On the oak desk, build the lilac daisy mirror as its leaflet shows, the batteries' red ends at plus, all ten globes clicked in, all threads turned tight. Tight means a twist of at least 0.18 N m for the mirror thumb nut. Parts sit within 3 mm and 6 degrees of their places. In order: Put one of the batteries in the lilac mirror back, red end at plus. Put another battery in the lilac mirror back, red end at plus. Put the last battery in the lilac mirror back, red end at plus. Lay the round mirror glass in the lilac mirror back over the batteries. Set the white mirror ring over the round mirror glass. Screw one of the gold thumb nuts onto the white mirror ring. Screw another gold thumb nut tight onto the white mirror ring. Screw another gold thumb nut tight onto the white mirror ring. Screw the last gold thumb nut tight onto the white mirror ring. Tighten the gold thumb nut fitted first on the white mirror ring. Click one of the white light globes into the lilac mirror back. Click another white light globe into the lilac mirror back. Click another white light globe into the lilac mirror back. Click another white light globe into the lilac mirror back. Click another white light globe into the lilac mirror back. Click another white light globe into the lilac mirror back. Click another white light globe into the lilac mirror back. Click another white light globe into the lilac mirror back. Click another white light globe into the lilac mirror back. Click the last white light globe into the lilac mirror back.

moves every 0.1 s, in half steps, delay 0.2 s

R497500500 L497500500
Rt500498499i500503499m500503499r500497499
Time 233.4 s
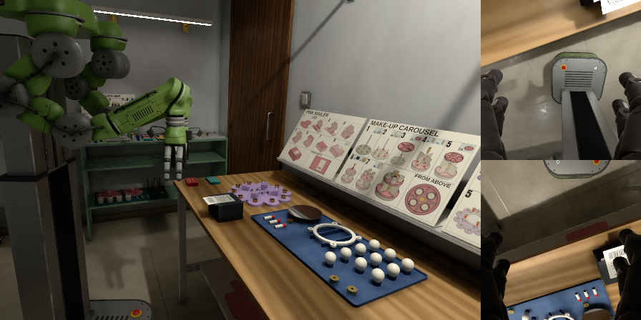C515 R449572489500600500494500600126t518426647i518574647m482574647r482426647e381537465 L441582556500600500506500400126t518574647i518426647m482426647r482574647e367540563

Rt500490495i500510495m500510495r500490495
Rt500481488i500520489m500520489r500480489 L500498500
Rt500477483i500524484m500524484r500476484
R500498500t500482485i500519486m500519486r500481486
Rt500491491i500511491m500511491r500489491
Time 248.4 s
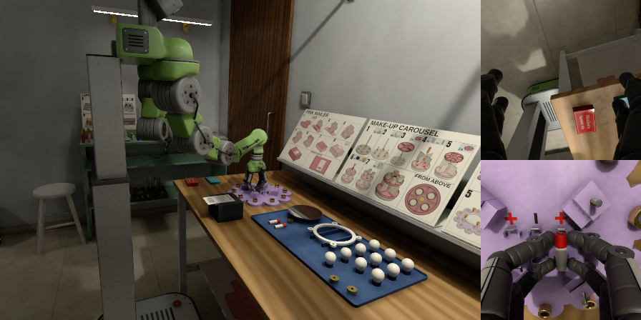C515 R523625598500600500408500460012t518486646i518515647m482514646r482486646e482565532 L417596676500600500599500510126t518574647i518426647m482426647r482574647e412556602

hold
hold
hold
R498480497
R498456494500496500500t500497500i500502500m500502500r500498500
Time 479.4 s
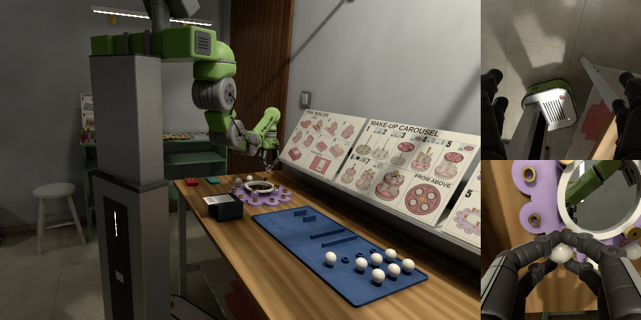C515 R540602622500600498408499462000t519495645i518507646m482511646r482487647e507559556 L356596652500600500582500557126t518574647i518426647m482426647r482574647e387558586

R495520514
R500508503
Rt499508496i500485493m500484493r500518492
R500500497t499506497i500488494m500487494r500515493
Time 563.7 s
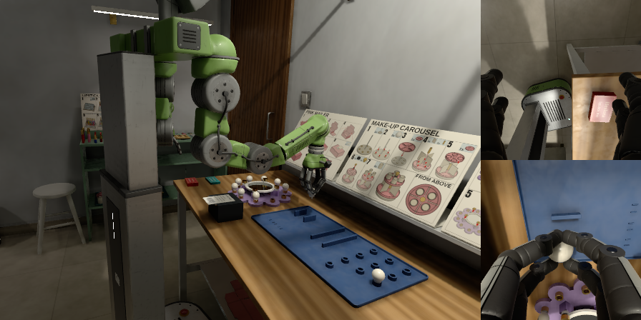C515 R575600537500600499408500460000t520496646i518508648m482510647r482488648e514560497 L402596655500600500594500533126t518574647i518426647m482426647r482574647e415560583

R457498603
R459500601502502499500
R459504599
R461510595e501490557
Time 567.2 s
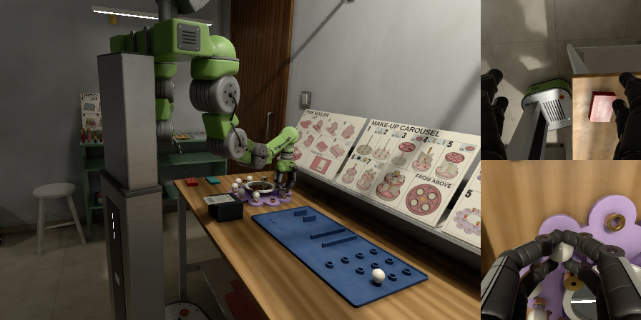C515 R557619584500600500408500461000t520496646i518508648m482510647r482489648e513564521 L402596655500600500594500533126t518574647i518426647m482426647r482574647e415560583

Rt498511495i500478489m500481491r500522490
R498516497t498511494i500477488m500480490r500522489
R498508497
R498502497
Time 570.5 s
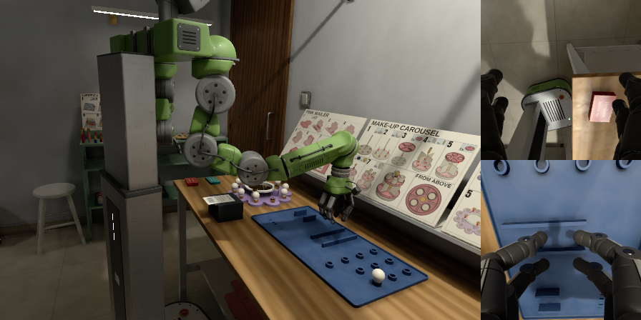C515 R585608484500600500409500458028t518478646i518522647m482522647r482478646e510564478 L402596655500600500594500533126t518574647i518426647m482426647r482574647e415560583

R530500387
R530498387499498498500
R529500385
R530506387
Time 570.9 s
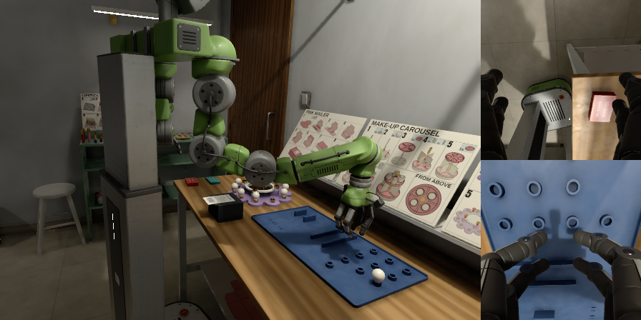C515 R592608460499600501410500457028t518478646i518522647m482522647r482478646e517562471 L402596655500600500594500533126t518574647i518426647m482426647r482574647e415560583

R529518393
R525538411
R519556433499498498500
R508558464
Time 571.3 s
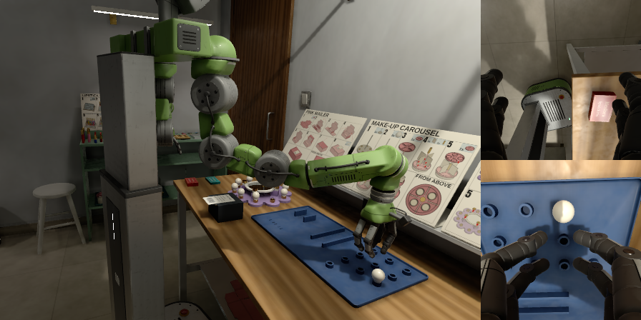C515 R598610438499600501410500457028t518478646i518522647m482522647r482478646e525559462 L402596654500600500594500533126t518574647i518426647m482426647r482574647e415560583

R502548489
R498528501
R500512503
R498504501
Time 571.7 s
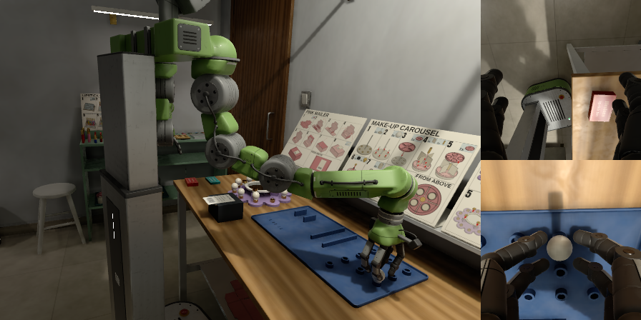C515 R600621431499600501410500456028t518478646i518522647m482522647r482478646e528561457 L402596654500600500594500533126t518574647i518426647m482426647r482574647e415560583

hold
hold
hold
hold
hold
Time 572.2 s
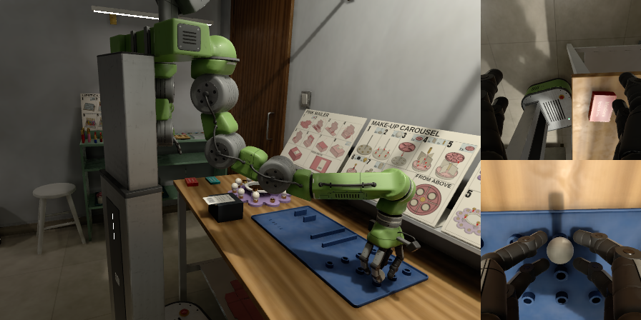C515 R600622431500600500410500456028t518478646i518522647m482522647r482478646e528562458 L402596654500600500594500533126t518574647i518426647m482426647r482574647e415560583

R497498502
hold
hold
hold
Rt500505500i500495500m500495500r500504500
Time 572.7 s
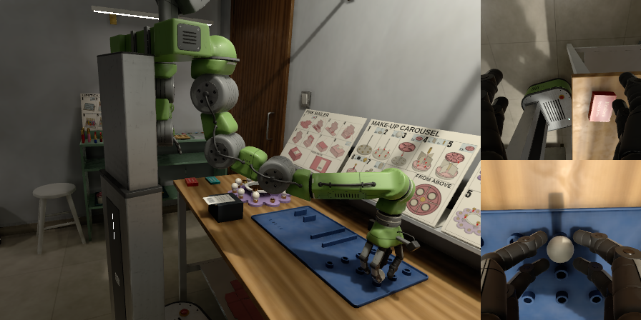C515 R600622432500600500410500456028t518478646i518522647m482522647r482478646e528562458 L402596654500600500594500533126t518574647i518426647m482426647r482574647e415560583

hold
Rt500505500i500495500m500495500r500504500
Rt500505500i500495500m500495500r500504500
Rt500505500i500495500m500495500r500504500
Rt500505500i500495500m500495500r500504500
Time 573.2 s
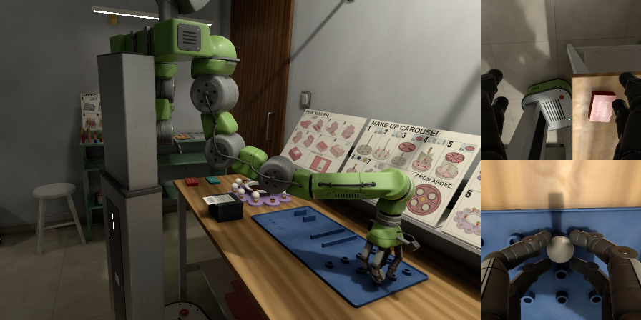C515 R600622432500600500410500456018t518483646i518517647m482517647r482482646e528562458 L402596654500600500594500533126t518574647i518426647m482426647r482574647e415560583

Rt500505500i500495500m500495500r500504500
Rt500505500i500495500m500495500r500504500
Rt500505500i500495500m500499500r500504500
Rt500506499i500494499m500500499r500505500
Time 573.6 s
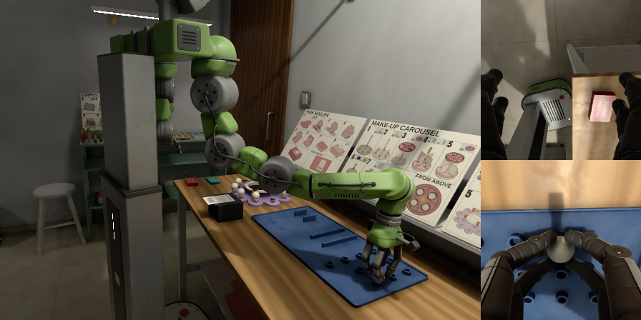C515 R600622432500600500410500456007t518489647i518511647m482513647r482486646e528562458 L402596654500600500594500533126t518574647i518426647m482426647r482574647e415560583

Rt500502499i500497499m500496499r500501500
Rt500506497i500490496m500488496r500508497
Rt500510495i500483492m500481492r500515493
Rt500511494i500483491m500481491r500517492
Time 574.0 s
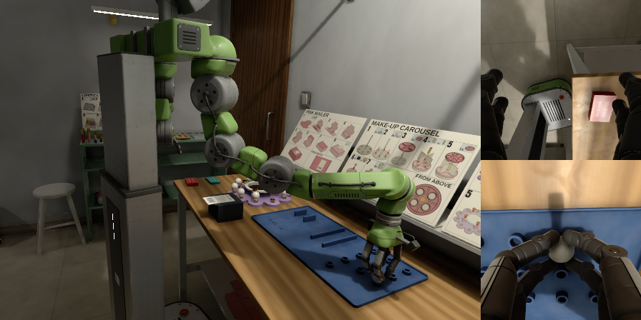C515 R600622432500600500410500456002t519492647i518509647m482512647r482488647e528562458 L402596654500600500594500533126t518574647i518426647m482426647r482574647e415560583

R498488501t499508496i500487493m500485493r500514493
R497470500
R496444505
R494420515r500514494
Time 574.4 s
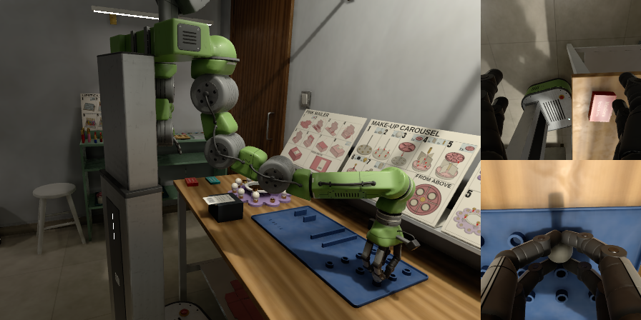C515 R600621432500600500410500456000t519495645i518507646m482510647r482487647e528562458 L402596654500600500594500533126t518574647i518426647m482426647r482574647e415560583

R488414537500502500500i500486493m500485493r500515493
R475426564t499508496i500485492m500483492r500517492
R467446585t499510495i500483491m500481491r500519491
R463466601i500482490m500480490r500520490
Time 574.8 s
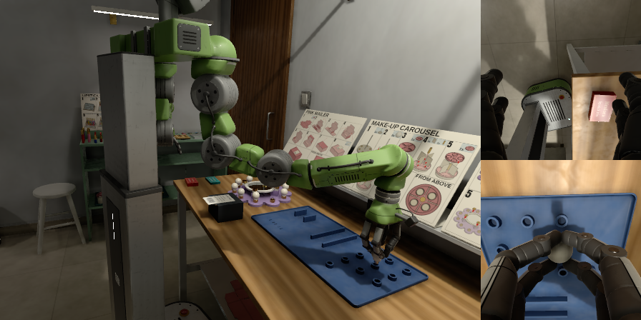C515 R598606437501600500410501457000t519495645i518507646m482509647r482487647e526558460 L402596654500600500594500533126t518574647i518426647m482426647r482574647e415560583

R461484605
R460496606
R460500606501502502500
R461500607
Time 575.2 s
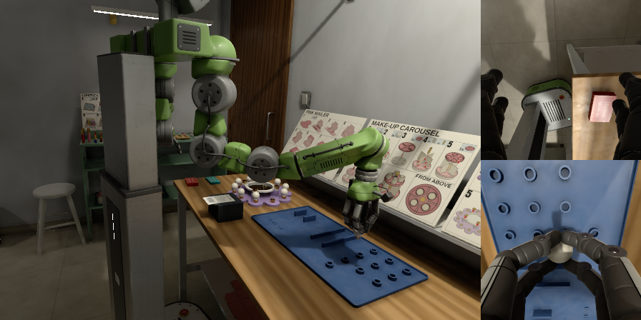C515 R591600457501600499410501457000t519495645i518507646m482509646r482487647e518558468 L402596655500600500594500533126t518574647i518426647m482426647r482574647e415560583

R460500606
R460500606
R458500604
R458500604501502502500
